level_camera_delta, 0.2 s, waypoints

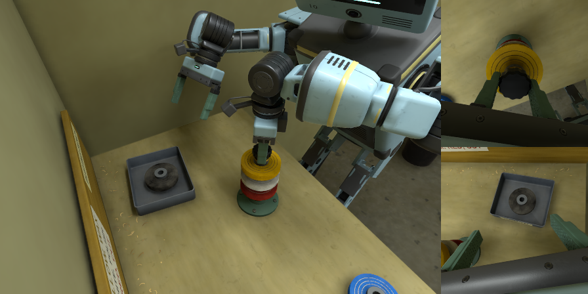R -99 446 646, -39 82 -42, -72 1 69, 110. L 88 482 501, -1 100 1, 18 -1 98, 45. Camera 675, -2 68 73, 100 3 0

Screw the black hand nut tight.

R499500501500500500500 L498500501499553500489
